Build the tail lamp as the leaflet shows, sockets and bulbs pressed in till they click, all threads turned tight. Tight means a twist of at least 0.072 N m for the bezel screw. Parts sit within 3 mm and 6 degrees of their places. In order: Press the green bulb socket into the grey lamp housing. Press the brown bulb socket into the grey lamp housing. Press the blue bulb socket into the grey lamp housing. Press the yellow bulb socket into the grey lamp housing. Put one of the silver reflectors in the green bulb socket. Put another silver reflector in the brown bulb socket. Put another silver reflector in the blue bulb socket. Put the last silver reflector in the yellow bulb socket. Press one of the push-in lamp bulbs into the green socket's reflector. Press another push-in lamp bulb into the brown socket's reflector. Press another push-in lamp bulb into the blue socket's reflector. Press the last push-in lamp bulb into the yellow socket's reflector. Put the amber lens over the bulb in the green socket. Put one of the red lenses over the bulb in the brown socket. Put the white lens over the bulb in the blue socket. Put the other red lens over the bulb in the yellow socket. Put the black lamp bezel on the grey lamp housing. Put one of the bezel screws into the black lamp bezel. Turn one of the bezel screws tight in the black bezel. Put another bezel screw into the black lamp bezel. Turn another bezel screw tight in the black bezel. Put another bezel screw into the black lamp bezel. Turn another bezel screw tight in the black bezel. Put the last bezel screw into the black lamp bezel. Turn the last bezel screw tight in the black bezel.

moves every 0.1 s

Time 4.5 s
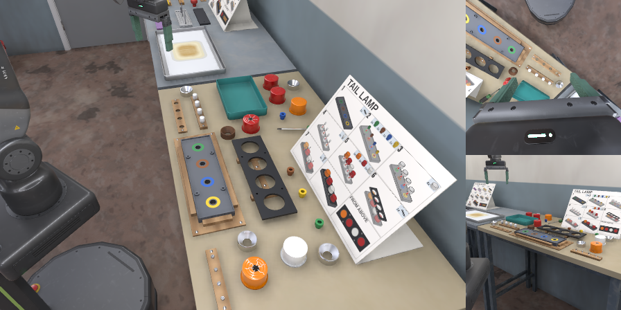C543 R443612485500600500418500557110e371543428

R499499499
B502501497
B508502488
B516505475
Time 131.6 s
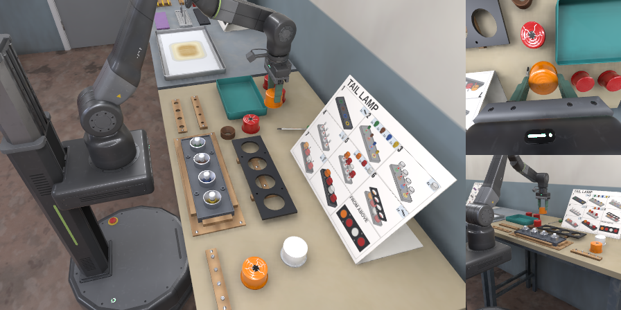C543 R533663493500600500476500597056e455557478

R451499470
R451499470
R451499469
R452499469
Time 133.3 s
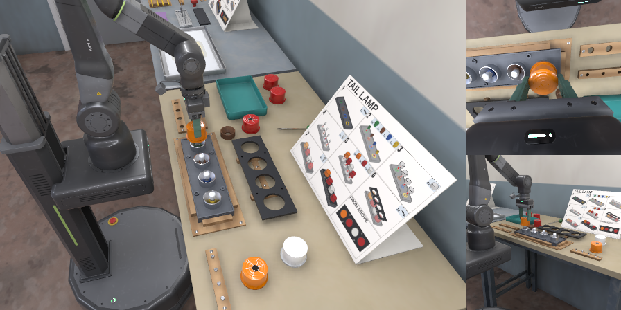C543 R472666454500600500476500597056e409541456

hold
R501500501
hold
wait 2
R499510500
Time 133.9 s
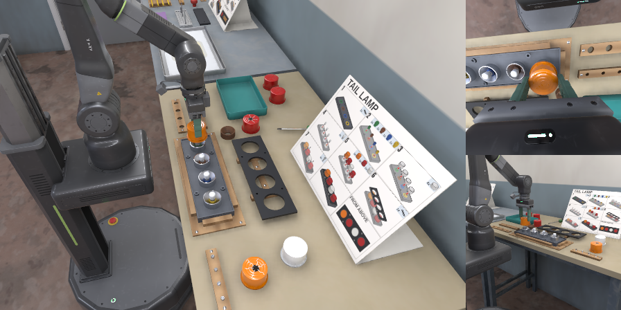C543 R473666454500600500476500597056e409541456

R499520500
R499521501
R500517501
R499516500
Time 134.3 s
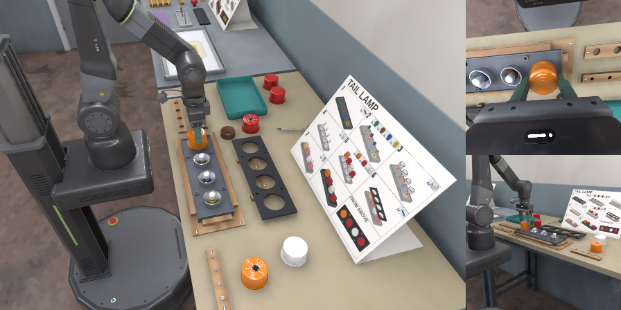C543 R472674454500600500476500597056e417542458

R500514500
R500508500
hold
hold
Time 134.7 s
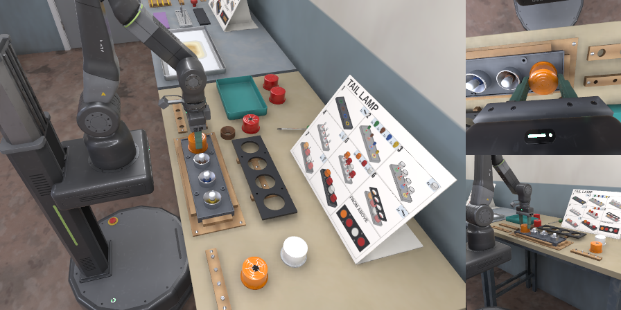C543 R472678454500600500476500597056e422542459

R499501500500500500510
R499501500500500500508
hold
hold
hold
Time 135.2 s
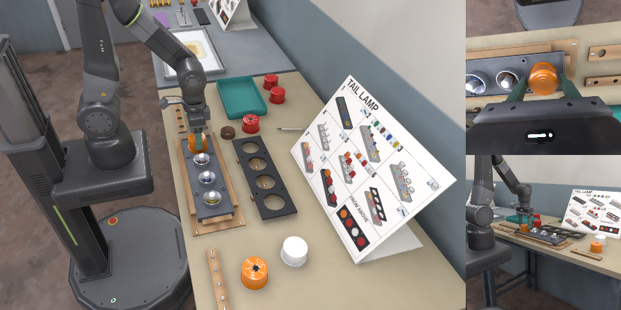C543 R472679454500600500476500597066e422542460

R500499500
hold
hold
hold
R500486500
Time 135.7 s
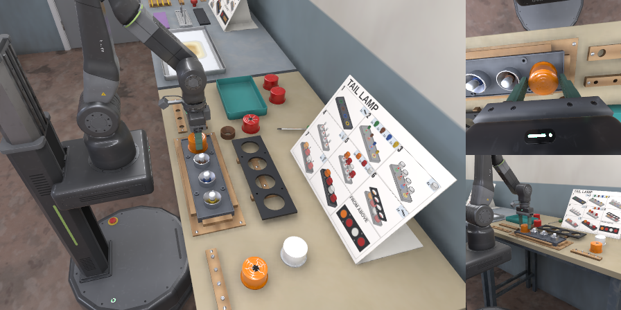C543 R472678454500600500476500597064e422542460

R502473502
R512471513
R525477526500500500511
R534487535
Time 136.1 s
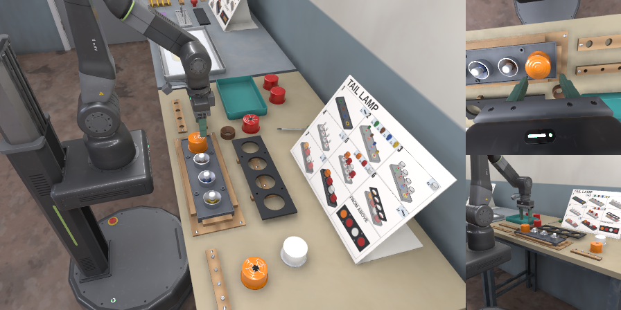C543 R478667460500600500476500597064e415541459

R537495538
R539499539
R539500539
R538500539
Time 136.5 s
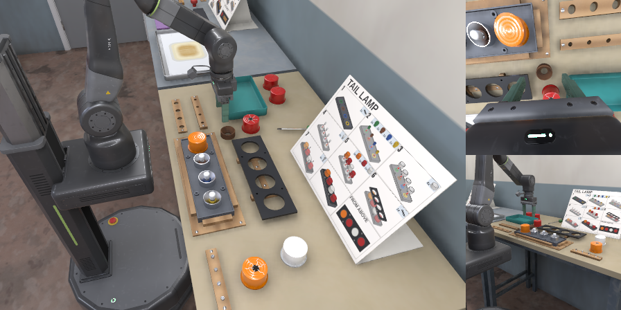C543 R494666477499600499476501597075e428544466

R537500539501500499500
R537499539
R538499539
R538500539
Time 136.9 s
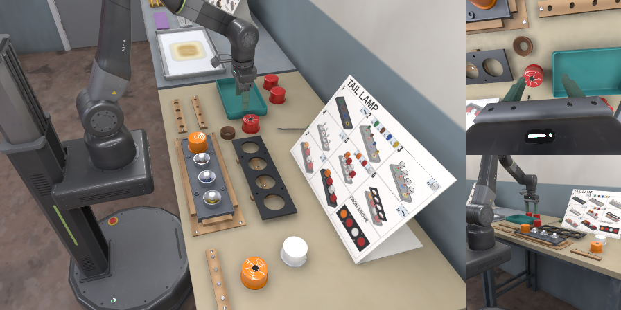C543 R511666494500600500476500597075e441550475

R538500539
R537499539
R537499538
R537500538
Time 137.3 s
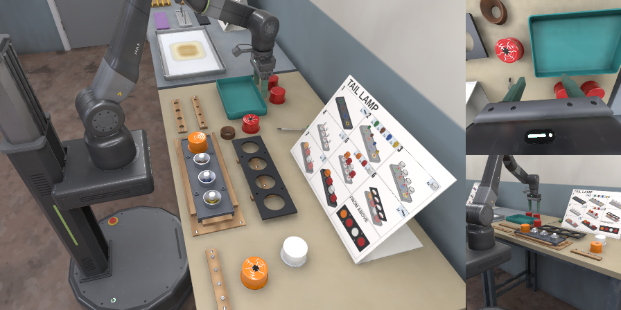C543 R527666511500600500476500597075e453558486

R537501538
R535505536
R530509532
R520514521
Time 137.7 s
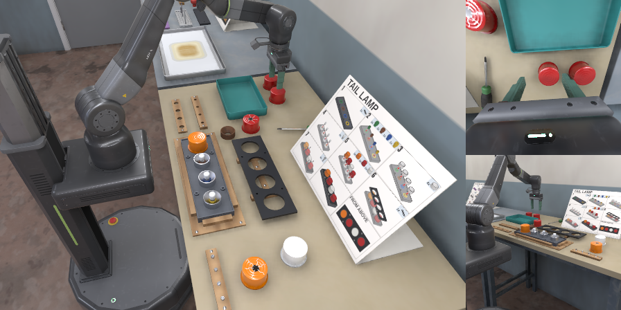C543 R542668527500600500476500597075e464570496

R510516509
R503510502
hold
hold
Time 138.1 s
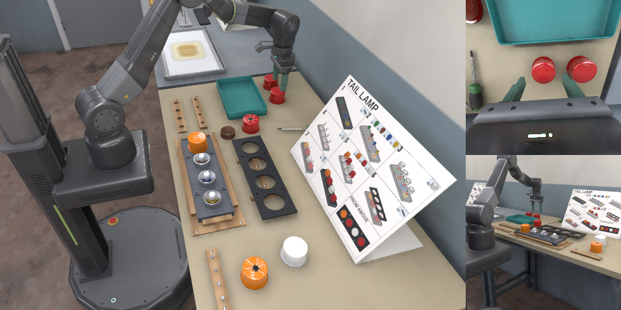C543 R545673530500600500476500597075e467574498

hold
hold
hold
R498499498
hold
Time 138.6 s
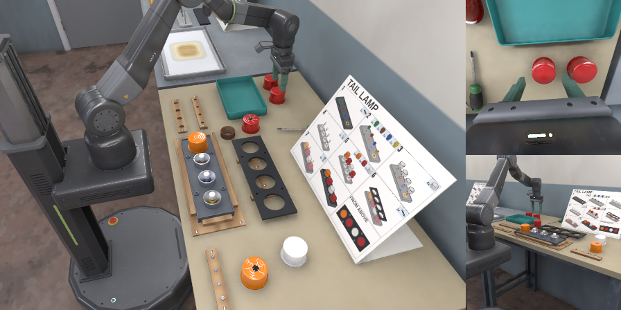C543 R545673530500600500476500597075e467574498

hold
R500499499
hold
R499504499
R499512500
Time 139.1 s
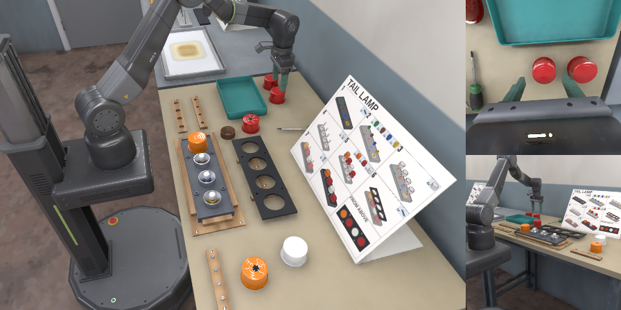C543 R545674530500600500476500597075e467574498

R499517501
R500518500
R499516499
R499513499
